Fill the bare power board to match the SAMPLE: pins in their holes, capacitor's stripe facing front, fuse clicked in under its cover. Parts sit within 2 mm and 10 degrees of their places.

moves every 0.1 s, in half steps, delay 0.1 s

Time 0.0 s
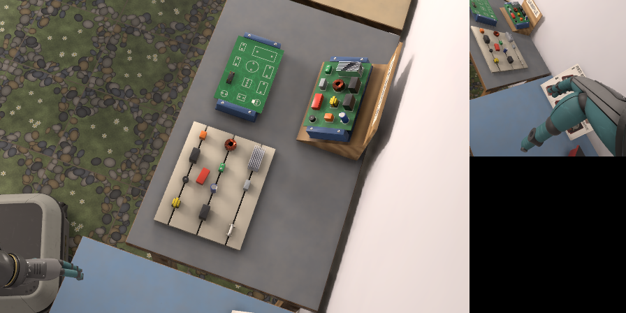C570 R420845310500600500600500505081t513490603i518589604m503590605e338809359

hold
Rm500499500
Ri498500500m500484499
Ri496500500m500463488
Ri496500500m501453468
Ri497500500m502465463
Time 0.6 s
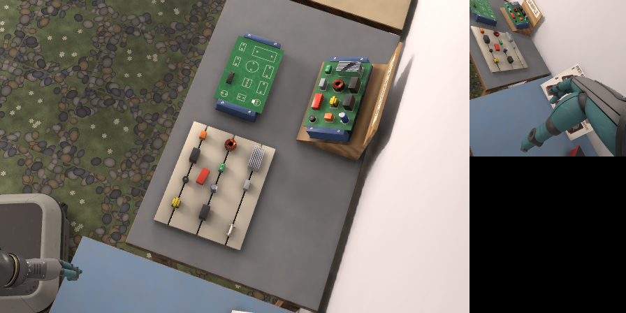C570 R420845310500600500600500505068t513490603i514589604m504552592e338809359

Rm501485473
hold
Rm500499495
Rm500500496
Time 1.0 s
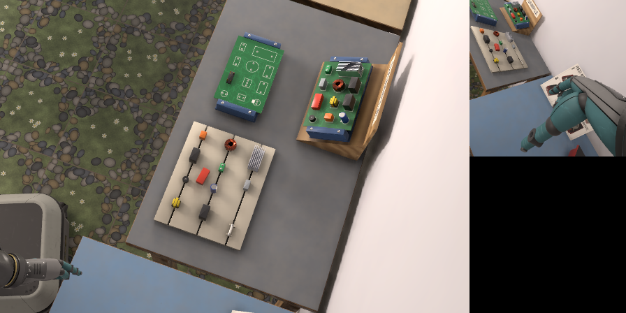C570 R420845310500600500600500505061t513489603i513589604m505537565e338809359

B502502500
B507507500
B514514500
B521522500
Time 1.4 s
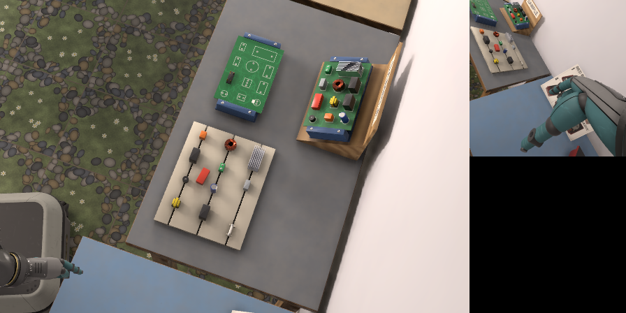C570 R422845312500600500600500505061t513489603i513589604m505537562e341809362

B527529500
B534536500
R502500502 B539542501
B544547501
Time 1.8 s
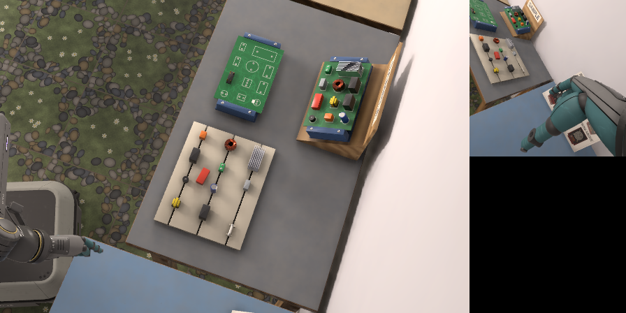C570 R434845326500600500600500505061t513489603i513589604m505537562e353809376

B547550500
B551552500
B552554500
B552555501
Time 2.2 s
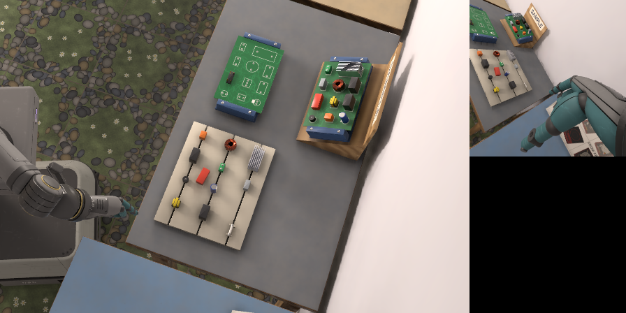C570 R453845348500600500600500505061t513489603i513589604m505537562e371809397

B551555500
B550553500
B548550500
B544546501
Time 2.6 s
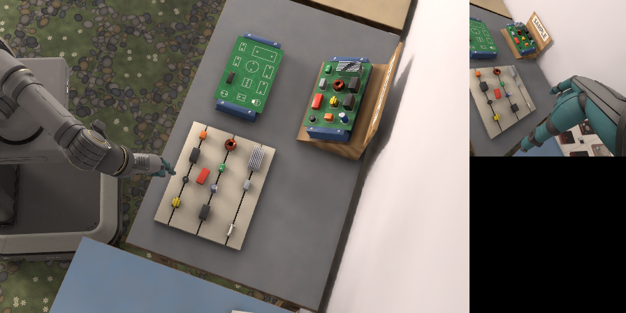C570 R472845371500600500600500505061t513489603i513589604m505537562e390809420

B539541501
B534535500
B528529500
B521522500
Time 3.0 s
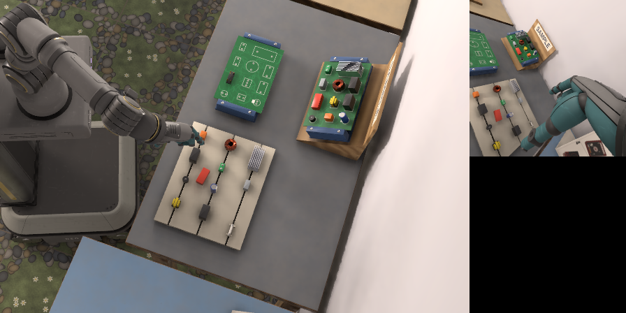C570 R485845386500600500600500505061t513489603i513589604m505537562e403809435

B513515500
hold
hold
hold
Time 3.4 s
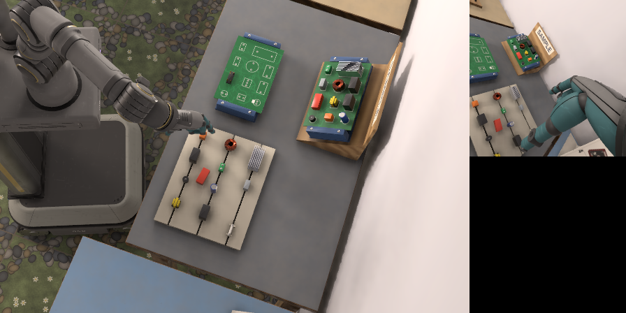C570 R488845390500600500600500505061t513489603i513589604m505537562e406809439

hold
hold
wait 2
R507506492t500505501i500496501
R513514483t500510501i500490501
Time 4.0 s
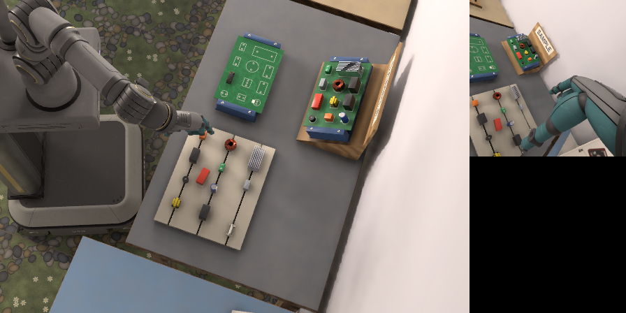C570 R488845390500600500600500505061t513490603i513589604m505537562e406809439

R525530466500504500500t500512501i500488501
R534544450500506500500t500513500i500487500
R547564435500512500500t500512500i500488500
R556580422500516500500t500512500i500488500
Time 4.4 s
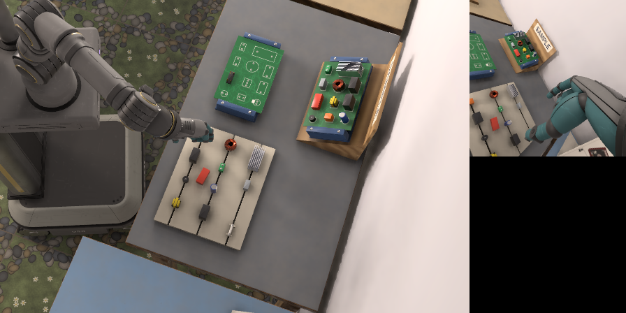C570 R492850384500600500600500503038t513504605i513573605m505537562e412811434

R561594414500520500500t500513500i500488500
R561602412500522500500t500511500i500488500
R558608416498524500500t500509500i500490500
R556614420498524498500t500508500i500495500
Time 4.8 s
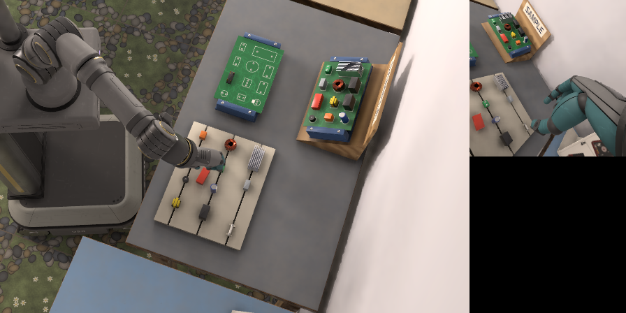C570 R501864371499600501600501493017t513518605i513559605m505537562e423819426

R552620428498524498500t500503500i500496500
R547626433498522498500i500499500
R543632441498522500500t501507498i501491498m500500499
R536634451498522500500t500502500i500499500m501500500
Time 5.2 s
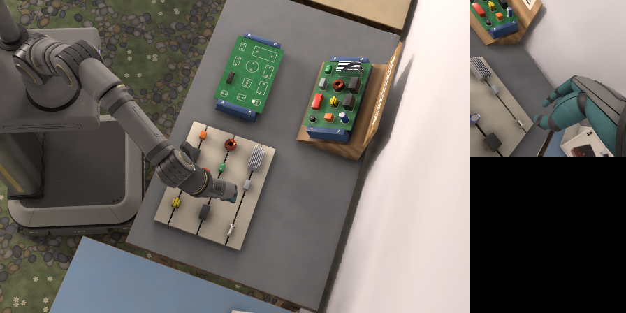C570 R509883360500600500598500481010t513523605i513554605m505537562e431829418

R529634462500522500500t500506498i500494498
R520626471500520498500t499499501i499503501m500500501
R513610483498516498500
R507592490
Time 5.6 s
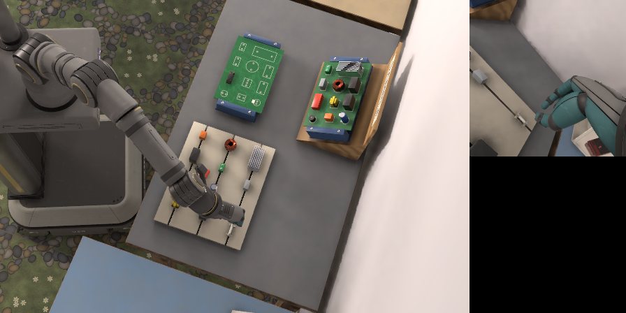C570 R514904353499600501595501470004t513527604i513551605m505537562e437839414

R502568496t500499500i500502500
R500548498
R500526498
hold
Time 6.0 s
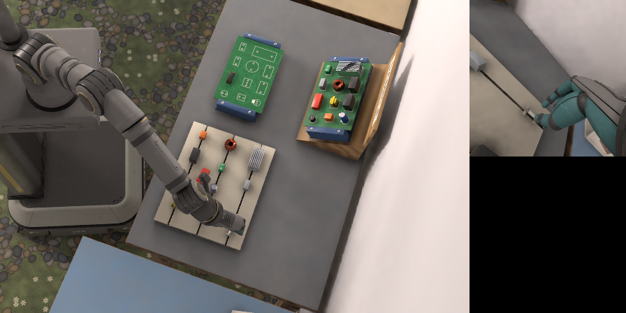C570 R514915352500600500594500467007t513525604i513553605m505537563e438842412

hold
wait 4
R502498502
hold
hold
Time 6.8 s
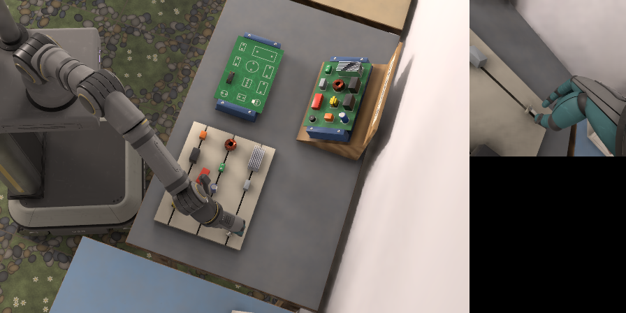C570 R514916353500600500594500467007t513525604i513553605m505537563e438843412

hold
hold
R498510500
R498520500
R498526500
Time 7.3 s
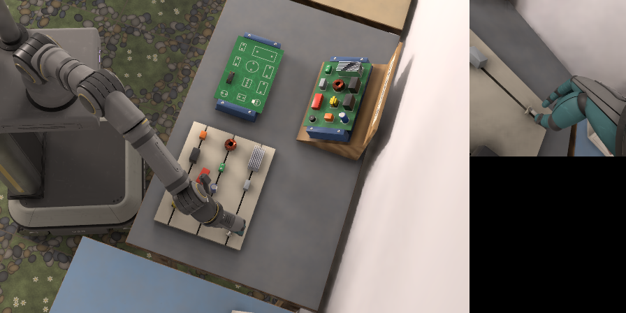C570 R514917353500600500594500467007t513525604i513553605m505537563e438843412

R498524500
R498516500
R500510502
hold
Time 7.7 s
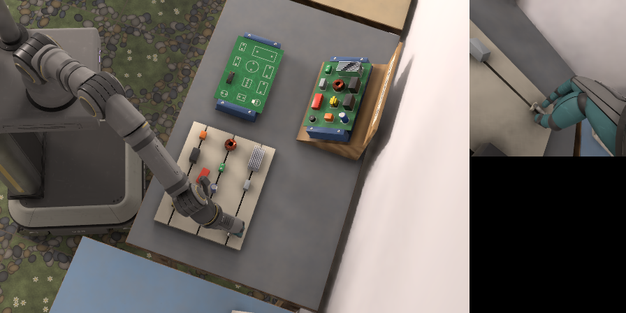C570 R514920353500600500594500467007t513525604i513553605m505537563e438844411

hold
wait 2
Rt500505500i500496500
hold
Rt500505500i500495500
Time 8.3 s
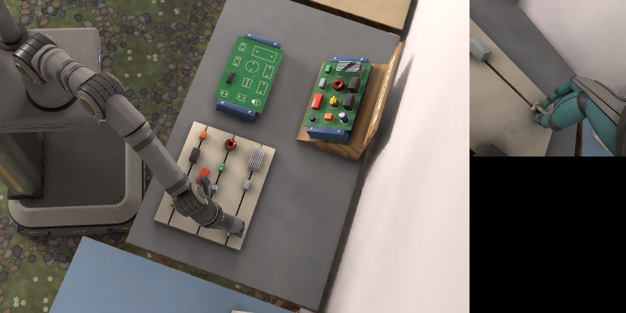C570 R514921353500600500594500467005t513527604i513552605m505537563e438844411

Rt500505500i500495500
Rt500504500i501495500
Rt500505500i501495500
Rt500503499i500496499m500500499
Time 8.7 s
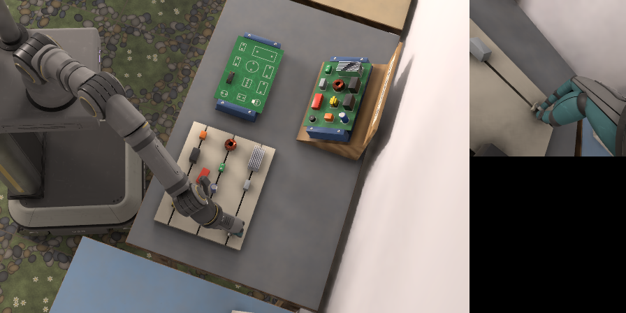C570 R514921353500600500594500467000t513531605i513548606m505537563e438844411

Ri500496498m500500498
R500494500m500500497
R500484500
R500464504i501498499m500500498
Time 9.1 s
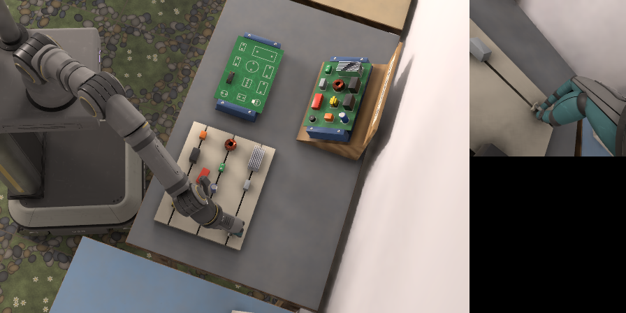C570 R514920353500600500594500467000t513531605i514547605m505537560e438844411

R499444514
R499434538
R501434572
R500446604
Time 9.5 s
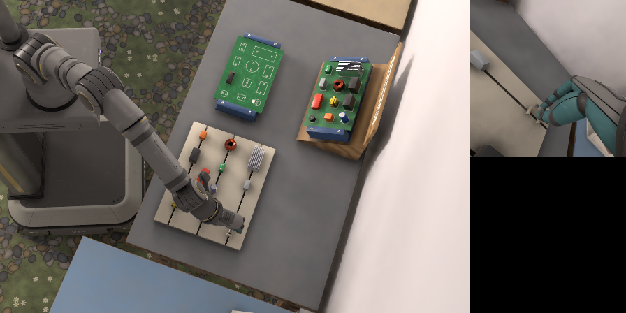C570 R514912356500600500594500467000t513531605i514547605m505537559e437837416

R502462629502500500500
R501478641
R501490644
R501496646
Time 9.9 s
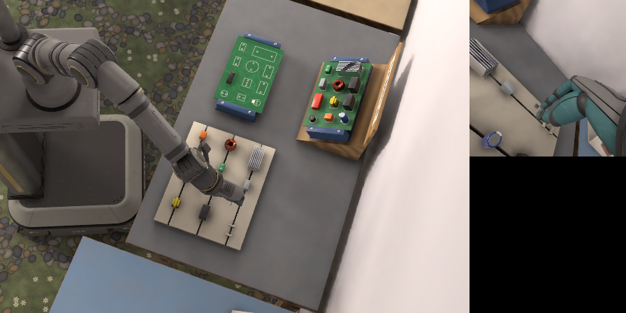C570 R514906375501600500594499466000t513531605i514547605m505537559e433825428

R499498646t502504499m500500499
R501498646
R501500646
R501500644
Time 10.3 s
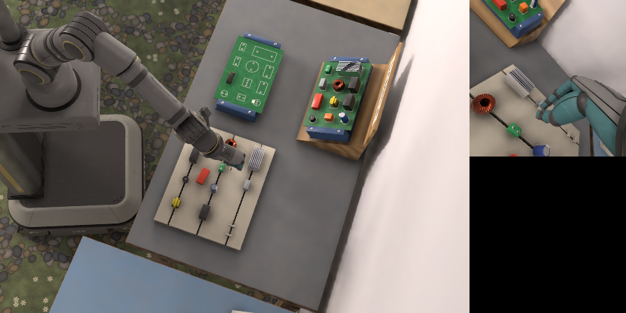C570 R514906399501600500594499466000t514532605i514547605m505537558e430819440

R501500644
R501498644
R501498644
R501500646
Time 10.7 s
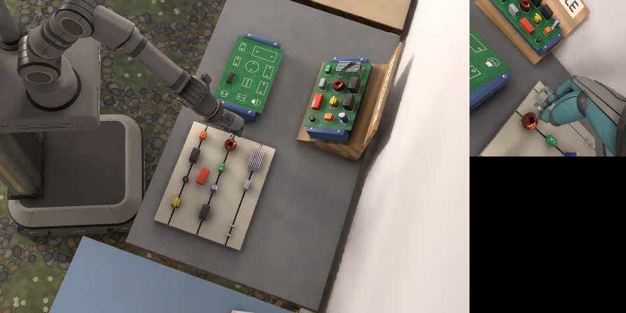C570 R514906422501600500594500466000t514532605i514547605m505537558e427816453

R501500646e482508603
R501500643e480514601
R500502634
R499508618
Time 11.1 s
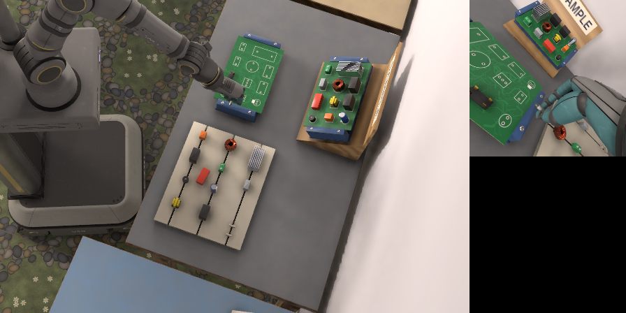C570 R514906445500600500594500466000t514532605i514547605m505537558e424818469

R501516596
R501522568
R501526540
R501522518
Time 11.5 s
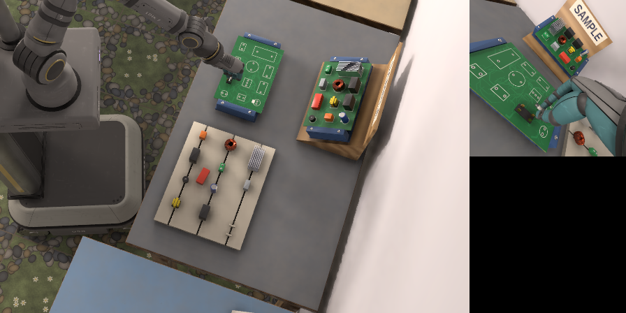C570 R514908460500600500594500466000t514532605i514547605m505537558e423821477

hold
hold
hold
hold
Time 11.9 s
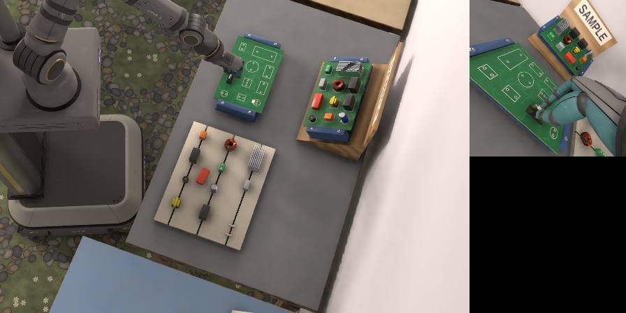C570 R514911461500600500594500466000t514532605i514547605m505537558e423822478

hold
hold
R500500498
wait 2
R500500498496502502500
R498502498494502504500
R498506498
R498510498496502502500
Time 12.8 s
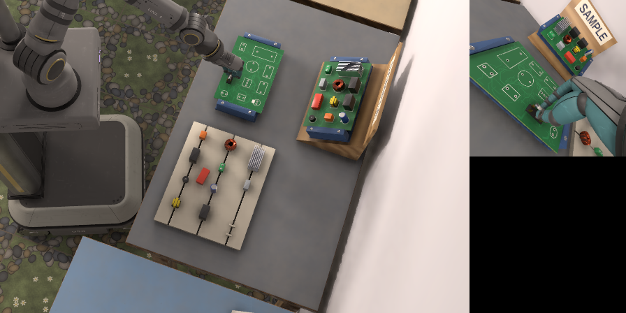C570 R514911461499600498594500466000t514532605i514547605m505537558e423823480

R500512498
R500510498
R500510498
hold
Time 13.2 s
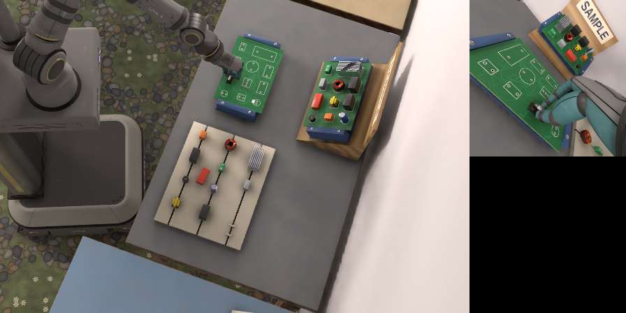C570 R514913461499600497594500465000t514532605i514547605m505537558e424824481

hold
Rt499503499i500497499
hold
hold
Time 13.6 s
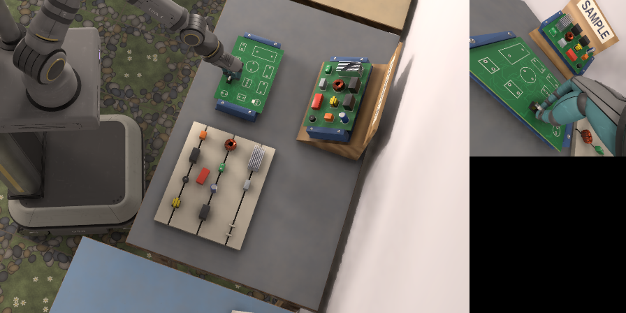C570 R514913461499600497594500465000t513531605i514547605m505537558e424824481

Rt500502500i500498500
R500498498t501500500i501500500
Rt500499500i500501500
Rt500498500i500502500
R500498500t500498500i499503500
R500494500t500497500i499503500
R500488500t500492500i499509500m500500502
